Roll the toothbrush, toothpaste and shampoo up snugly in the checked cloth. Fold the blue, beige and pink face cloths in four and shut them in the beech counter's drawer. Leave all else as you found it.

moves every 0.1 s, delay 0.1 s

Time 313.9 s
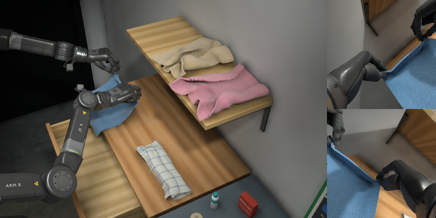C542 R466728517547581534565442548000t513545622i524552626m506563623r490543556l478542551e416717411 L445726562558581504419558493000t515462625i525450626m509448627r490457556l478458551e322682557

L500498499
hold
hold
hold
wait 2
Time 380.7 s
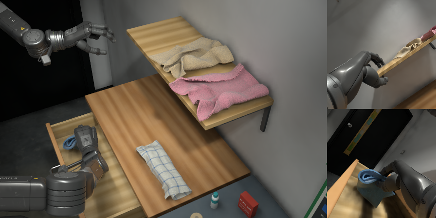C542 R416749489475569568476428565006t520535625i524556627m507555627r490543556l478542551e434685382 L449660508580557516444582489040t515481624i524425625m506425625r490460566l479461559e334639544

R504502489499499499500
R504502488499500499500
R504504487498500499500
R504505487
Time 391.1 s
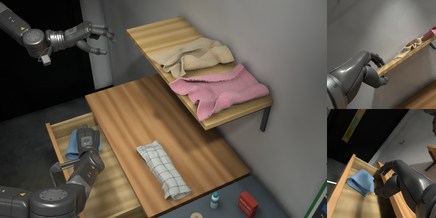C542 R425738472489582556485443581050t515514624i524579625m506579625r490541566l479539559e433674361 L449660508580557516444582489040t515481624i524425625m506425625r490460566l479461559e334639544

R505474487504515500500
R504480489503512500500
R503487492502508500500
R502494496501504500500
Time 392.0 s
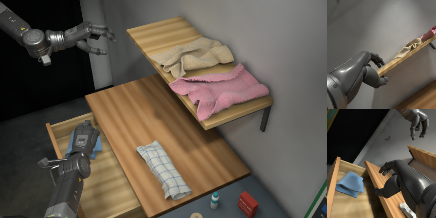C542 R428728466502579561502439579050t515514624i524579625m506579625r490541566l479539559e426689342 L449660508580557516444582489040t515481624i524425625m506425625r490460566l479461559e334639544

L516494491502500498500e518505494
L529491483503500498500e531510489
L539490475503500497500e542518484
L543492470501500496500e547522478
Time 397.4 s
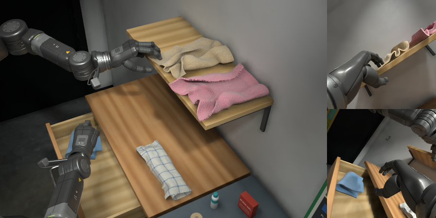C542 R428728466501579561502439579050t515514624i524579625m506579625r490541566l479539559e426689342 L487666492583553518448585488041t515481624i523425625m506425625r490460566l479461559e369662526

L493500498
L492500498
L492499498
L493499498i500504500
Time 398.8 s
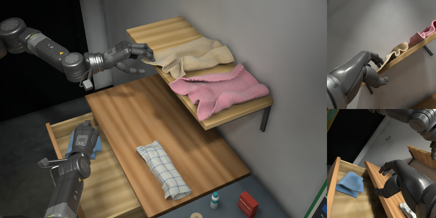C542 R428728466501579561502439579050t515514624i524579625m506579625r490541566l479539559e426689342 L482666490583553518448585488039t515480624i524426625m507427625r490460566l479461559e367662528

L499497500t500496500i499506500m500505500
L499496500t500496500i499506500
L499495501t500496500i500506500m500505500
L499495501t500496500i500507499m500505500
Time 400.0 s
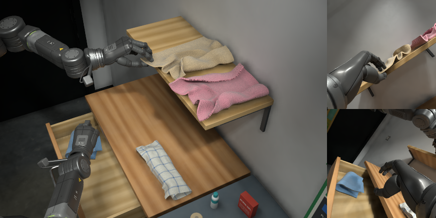C542 R428728466501579561502439579050t515514624i524579625m506579625r490541566l479539559e426689342 L482662490583553519448585489008t515465625i525443627m506442626r490460566l479461559e367660527

Lt500495500i499508499m500506500
Lt500494499i500506498m500506499
Lt500492499m500507499
Lt500490498i499504499m499505498
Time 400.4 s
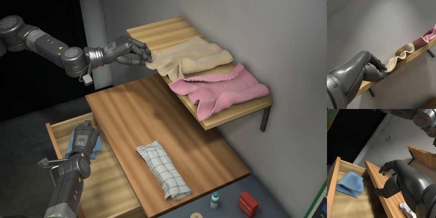C542 R428728466501579561502439579050t515514624i524579625m506579625r490541566l479539559e426689342 L482661490583553519448585489000t516464626i524450626m507448627r490460566l479461559e367660527

Lt501481494i497507497m499509495r500500498l500500498
Lt502473489i496511495m498513492r500500497
L499499501t502472489i495513495m498514492l501500497
Lr500500497
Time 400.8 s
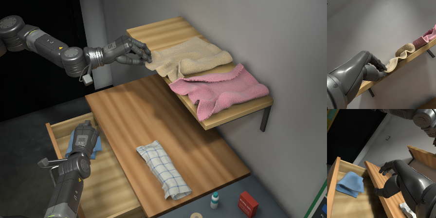C542 R428728466501579561502439579050t515514624i524579625m506579625r490541566l479539559e426689342 L482661490583553519448585489000t516463626i525451625m508448627r490460564l479461558e367660527

Lr500500497l501499498
Ll500500498
Lr500500497l500500498
Rt500503500i500498500m500497500 Ll500500498
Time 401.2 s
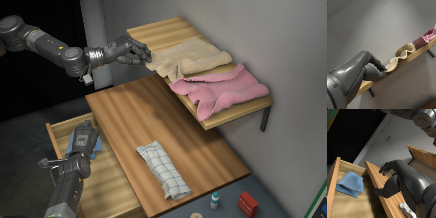C542 R428728466501579561502439579050t515514624i524579625m506579625r490541566l479539559e426689342 L482661490583553519448585489000t515463626i523452625m509449627r490460561l479460555e367660527

R500497499500501500500t500505500i500495500m500495500 L498498500r500499497l500499498
R501495497501503500500t500502500i500499500m500499500 L497496501l500499498
R502493495501506500500t501509499i500496500m500497499r500500499l500500499 L495493501l500499498
R504490492501508500500t500501500i500499500m500499500r500500501l500500501 L493492502499500500500r499499498
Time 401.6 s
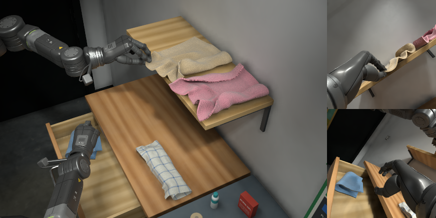C542 R429727466503579562504438578044t515517624i524576625m506576625r490541566l479539559e425690341 L482661490583553519448585489000t515463626i523452625m509449627r490459558l479459553e367659528

R507486490502511499500t500508499i500495500m500495499r500500499l500500499 L491491503l500499499
R509484489503513499500t500498500i500500501m500499500r500500501l500500501 L490491505r500499499
R510483489503513499500i500501500 L490493506r500498499e493494506
R511482489503513499500i500501500m500502501 L490495507
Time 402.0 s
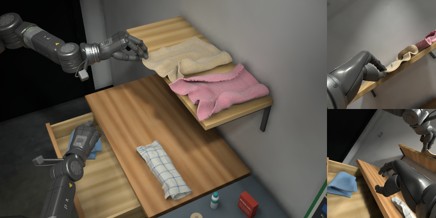C542 R432722462512577563515436575035t515523624i524573625m506573624r490540565l478539559e419701335 L479658491583553518448585488000t515463626i523452625m509449627r490458556l478458551e365658530

R511481490502512499500m500501501 L490497508
R511481490502512499500 L489497509
R512480491503511498500 L489497510
R511480491503511498500 L489497510
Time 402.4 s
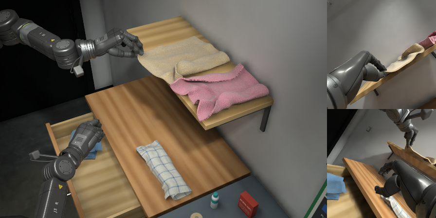C542 R438714457525574562528433569040t515519624i524574625m506575625r490540566l478539560e415705333 L475657494583553518448585488000t515463626i523452625m509449627r490457556l478458551e361657533

R512479492503511498500 L489497510
R512479493503510498500 L489498511
R514478493503510498500 L490498511e490497508
R515478493503510498500 L491499512
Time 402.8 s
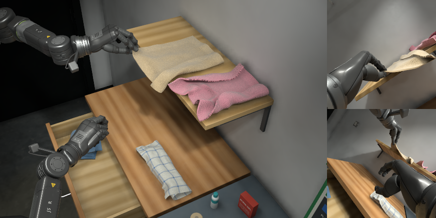C542 R444706453536571561536429561040t515519624i524574625m506574625r490540566l478539560e414707332 L471656498583553518448585488000t515463626i523452625m509449627r490457556l478458551e357657537

R516476493503509498500 L492499511
R517476494503509497500 L492500511
R517476495503509497500 L492499511
R516476497503508497500 L492499512
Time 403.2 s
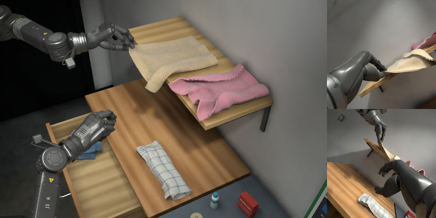C542 R452696450547567558542426552040t515519624i524574625m506574625r490540566l478539560e415707334 L468656503583553518448585488000t515463626i523452625m509449627r490457556l478458551e353657540

R515475500502507497500e510495512 L492499511
R514475502502507497500e511495514 L491499512
R512475505503506497500e511497517 L491499511
R511476507503505498500 L492499511
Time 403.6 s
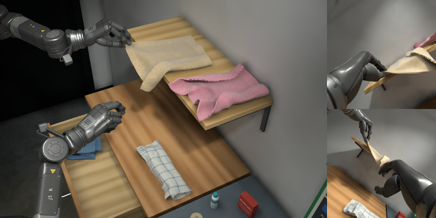C542 R460686449556563555544422544040t515519624i524574625m506574625r490540566l478539560e419706339 L465656508583553518448585488000t515463626i523452625m509449627r490457556l478458551e349658544

R511475508502504498500 L492499511
R511475509502504497500 L492499512e490500506
R511475510502504497500 L492500511e491499505
R511475511502503497500 L492500511
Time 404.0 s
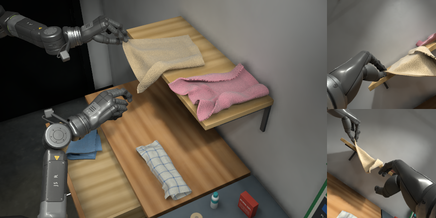C542 R465676452561559553544419539040t515519624i524574625m506574625r490540566l478539560e424704347 L462656513583553518448585488000t515463626i523452625m509449627r490457556l478458551e344658546

R510479510502502498500 L493501509
R507482508502502498500 L494499508
R504487505 L496499505
R503491503 L497499503
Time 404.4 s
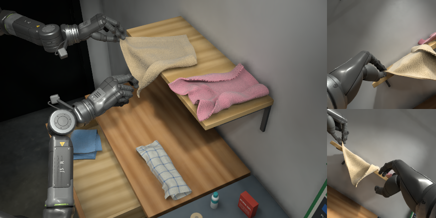C542 R470667457565555552543417535040t515519624i524574625m506574625r490540566l478539560e428702355 L460657517583553518448585488000t515463626i523452625m509449627r490457556l478458551e341659549

R501495501500500499500
L498499500
R499499500
hold
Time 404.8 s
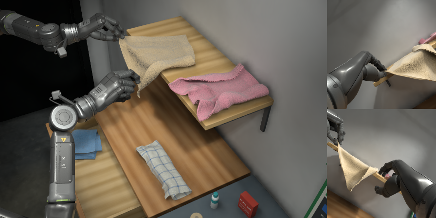C542 R471665457566555552543416534040t515519624i524574625m506574625r490540566l478539560e428701357 L459657518583553518448585488000t515463626i523452625m509449627r490457556l478458551e340659549

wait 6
R498500500500500498500t500502501i500497500m500497500
R498501501499500496500t500504501i500495500m500495500
R497504502497500493500t500504500i500495500m500495500
R496505503496500489500t500505500i500495500m500495500
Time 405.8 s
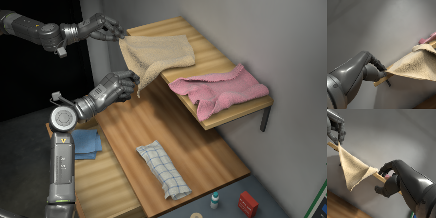C542 R471665458567553552540415535036t515521625i524571625m506572626r490540566l478539560e428701357 L459657518583553518448585488000t515463626i523452625m509449627r490457556l478458551e340659549

R496507504496500486500t500504499i500499499m500498499r500500499
R496509504495500484500t500510498i499496499m500496498r500500498l501500498
R496510505494500483500t499500500i500501500m500499500r500499500l501500500
R496510505494500483500t500505499i500497500m500497500r500500499l500500499e495509496
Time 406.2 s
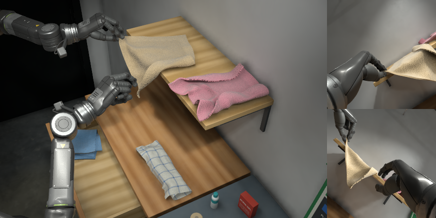C542 R470668459576543548524412541025t516527624i523567625m506567625r490540566l479539559e426706356 L459657518583553518448585488000t515463626i523452625m509449627r490457556l478458551e340659549

R496510505494500483500t500497501i501500501m500501501r500500501l500500501
R497510505494500482500t500504500i500498500m500499500r500501500
R497511505494500482500t500497501i500501501m500501501r500500501
R497511505494500483500i500501500m500501500
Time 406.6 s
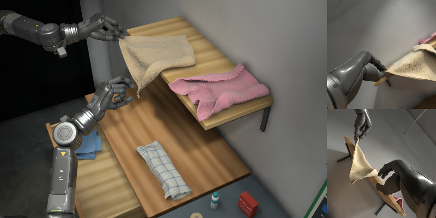C542 R469672461585526545501413549022t515529624i524566625m506566625r490540566l479539559e424710354 L459657518583553518448585488000t515463626i523452625m509449627r490457556l478458551e340659549

R497510505494500483500
R498510505494499483500
R499510505494500483500
R499510505494500483500
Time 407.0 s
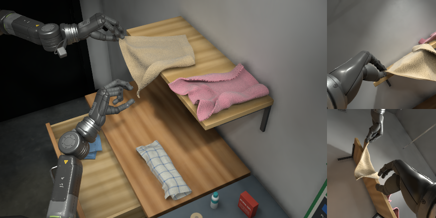C542 R469677464590508544479420557025t515527624i524567625m506567625r490540566l479539560e420717355 L459657518583553518448585488000t515463626i523452625m509449627r490457556l478458551e340659549

R499510506494500483500
R500510506494500483500e487522510
R500508506495500484500e485523513
R501508504495500486500e488518511
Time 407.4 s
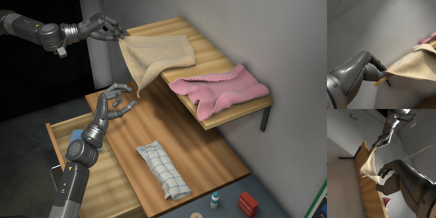C542 R469681466589489544461433563025t515527624i524567625m506567625r490540566l479539560e416725357 L459657518583553518448585488000t515463626i523452625m509449627r490457556l478458551e340659549

R502508505495500487500e498504504
R503509506494500486500e512484494
R502508507494500483500e520471490
R503509506494500482500
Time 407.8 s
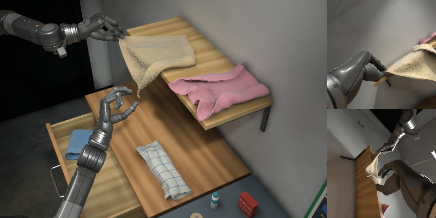C542 R470685469585475545449448568025t515527624i524567625m506567625r490540566l479539560e415727359 L459657518583553518448585488000t515463626i523452625m509449627r490457556l478458551e340659549

R503509506494499483500
R503507505495499486500
R502506504496500489500
R501504504497500492500
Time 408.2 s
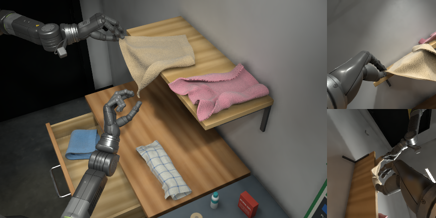C542 R471688472577459549438468571025t515527624i524567625m506567625r490540566l479539560e422716357 L459657518583553518448585488000t515463626i523452625m509449627r490457556l478458551e340659549

R500501502498500495500
R500499501
hold
hold
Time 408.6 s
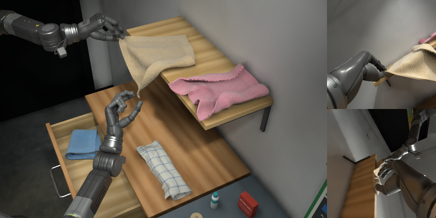C542 R472690473574454550436475572025t515527624i524567625m506567625r490540566l479539560e423714358 L459657518583553518448585488000t515463626i523452625m509449627r490457556l478458551e340659549

R500498500
R501497501
R503495503
R505494505
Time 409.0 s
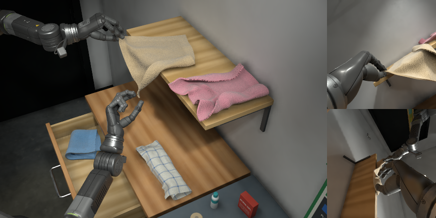C542 R473689473574455550436475572025t515527624i524567625m506567625r490540566l479539560e423714358 L459657518583553518448585488000t515463626i523452625m509449627r490457556l478458551e340659549

R507493506
R508493506
R508493506
R506494505
